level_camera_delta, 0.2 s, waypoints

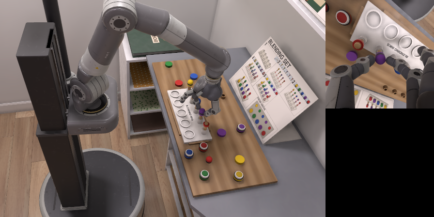R 240 982 924, -3 100 3, -68 -4 73, 25, tips 0 -23 175, 30 95 176, 0 25 177, -30 103 173. Base. Camera 1098, 5 73 68, 100 -7 0

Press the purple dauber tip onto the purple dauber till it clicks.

R500489499500500500502t500497499i500505498m500501500r500503498 B500500500
